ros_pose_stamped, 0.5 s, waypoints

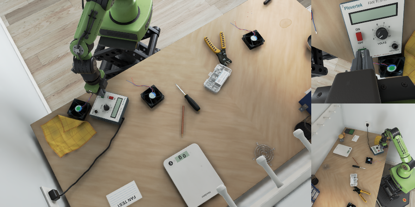R 17 -420 86, 5 -1 -100, -9 -100 0, 5. Camera 388 -874 1148, -11 39 -92, 98 20 -3
pose: {position: {x: 0.0169, y: -0.4204, z: 0.0859}, orientation: {x: 0.999, y: -0.045, z: 0.026, w: 0.003}}
gripper: {position: 0.0055}

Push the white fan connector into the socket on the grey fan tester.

pose: {position: {x: 0.0268, y: -0.4184, z: 0.0819}, orientation: {x: 0.999, y: -0.040, z: -0.016, w: 0.000}}
gripper: {position: 0.0063}
